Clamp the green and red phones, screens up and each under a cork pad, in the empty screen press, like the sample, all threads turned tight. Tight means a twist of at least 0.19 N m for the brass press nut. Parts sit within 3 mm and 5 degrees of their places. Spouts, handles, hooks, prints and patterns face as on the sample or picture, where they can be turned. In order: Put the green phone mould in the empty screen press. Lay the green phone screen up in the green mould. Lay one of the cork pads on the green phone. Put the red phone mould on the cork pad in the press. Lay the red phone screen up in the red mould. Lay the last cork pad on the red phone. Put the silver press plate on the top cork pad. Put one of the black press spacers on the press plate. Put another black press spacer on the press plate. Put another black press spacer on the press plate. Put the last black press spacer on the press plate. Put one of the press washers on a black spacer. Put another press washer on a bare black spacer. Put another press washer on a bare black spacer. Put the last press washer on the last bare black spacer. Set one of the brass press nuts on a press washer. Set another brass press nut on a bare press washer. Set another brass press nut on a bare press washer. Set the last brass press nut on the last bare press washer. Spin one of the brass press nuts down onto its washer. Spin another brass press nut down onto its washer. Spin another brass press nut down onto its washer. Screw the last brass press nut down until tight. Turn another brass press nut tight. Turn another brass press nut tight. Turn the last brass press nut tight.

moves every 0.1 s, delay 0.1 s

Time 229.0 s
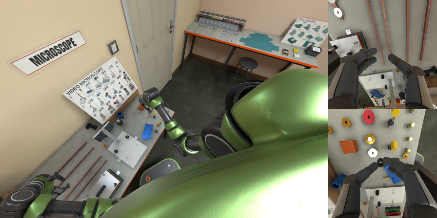C559 R470686355504600500590496457016t500482646i512509647m488520646e535658281 L371675240500600500434500575024t500521645i512480646m488480646e459658213

R480500415498469501500
R477501416498467501500
R474502416498466501500
R470502418498466501500
R467502419498466501500
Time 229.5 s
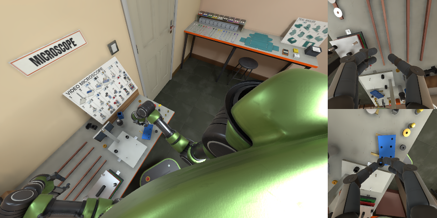C559 R462686326504600501600496494016t500482646i512509647m488520646e540659272 L371675241500600500434500575024t500521645i512480646m488480646e458658213

R463501421498466502500
R459502423498466502500
R455502425498466501500
R452502427498467501500
R449502429498468501500
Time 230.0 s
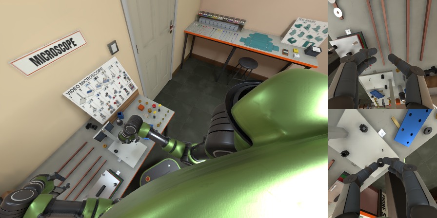C559 R447686296502600501592498538016t500482646i512509647m488520646e538659272 L371675241500600500434500575024t500521645i512480646m488480646e458658213

R446501430499469502500
R445501431499471502500
R444501432499473501500
R445502434499476501500
R448503438499479501500
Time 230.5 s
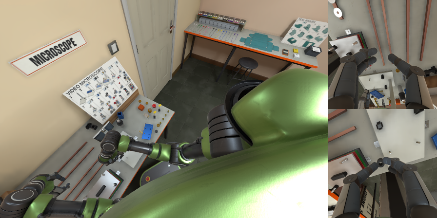C559 R427687269501600501569499572016t500482646i512509647m488520646e521656272 L371675241500600500434500575024t500521645i512480646m488480646e459658213

R457507448499484501500
R467510460499488501500
R480509475
R491506487
hold
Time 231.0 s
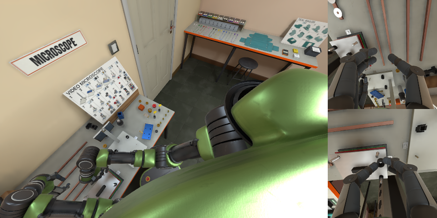C559 R411690251501600501552499585016t500482646i512509647m488520646e504650268 L371675241500600500434500575024t500521645i512480646m488480646e459658214

hold
hold
hold
R500500500500500501500
R499502501501500502500
R498503501502500502500
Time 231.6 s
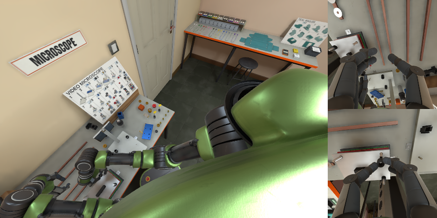C559 R409690249500600500551500586016t500482646i512509647m488520646e504649268 L371675241500600500434500575024t500521645i512480646m488480646e459658214

R498504502503500502500
R499505501502500502500
R500506501
R501507500501500501500
R501507500
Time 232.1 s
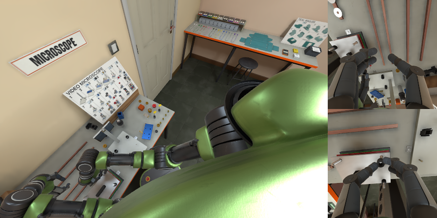C559 R408693250498600503551499586016t500482646i512509647m488520646e504650267 L371675241500600500434500575024t500521645i512480646m488480646e459658214

R501507500
R501507500
R501507500
R501507500
R501507500
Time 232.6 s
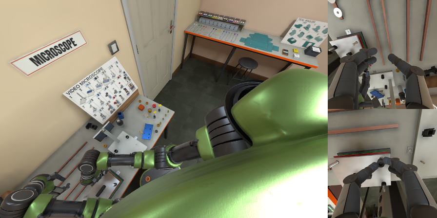C559 R408696250498600503551499586015t500482646i512509647m488520646e505650267 L371675241500600500434500575024t500521645i512480646m488480646e459658214

R501507500
R501507500
R501507499
R501507499
R501507499
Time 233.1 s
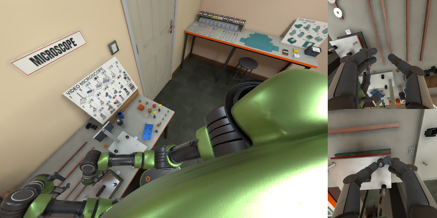C559 R408699250498600503551499586015t500482646i512509647m488520646e505650267 L371675241500600500434500575024t500521645i512480646m488480646e459658214

R501507500
R501507500
R501506500
hold
hold
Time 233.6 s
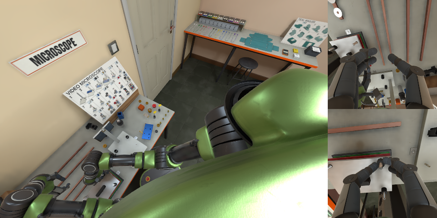C559 R408702250497600503551499586015t500482646i512509647m488520646e505650267 L371675241500600500434500575024t500521645i512480646m488480646e459658214

hold
R501499500t500504499i500493497
Rt500501500i500498499
Rt500499500i500501500m500501500
R501498500t500498500i500502500m500503500
R501496500t500496500i500503500m500504500
R501492500t500496500i500504500m500505500
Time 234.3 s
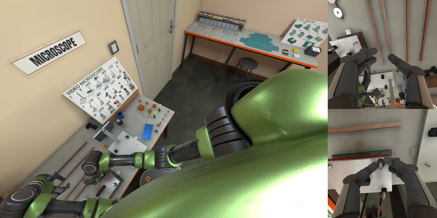C559 R408701250497600503551499586019t500481646i512511647m488522646e505650267 L371675241500600500434500575024t500521645i512480646m488480646e459658214

R501487499t500497499i500510499m500502500
R501481499m500499500
R501478499i500506500m500496500
R501478500
R502483500
